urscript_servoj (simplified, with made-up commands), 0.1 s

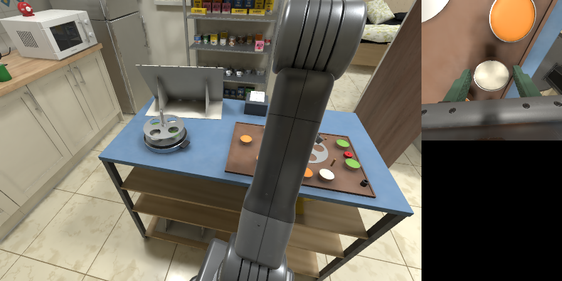R joints -2 33 101 0 47 58, 480 -47 30, 0 0 -100, -83 -56 0, 66. Torso joints 406. Base. Camera -90 31 616, 70 28 -66, 37 -93 0
servoj([-0.0425, 0.5674, 1.7545, 0.0033, 0.8228, 1.0210])
rq_move(102)
set_torso([0.406])
set_base([0.000, 0.000, 0.0000])

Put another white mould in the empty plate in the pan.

servoj([-0.0450, 0.5667, 1.7540, 0.0019, 0.8248, 1.0186])
rq_move(195)
set_base([0.000, 0.000, 0.0001])
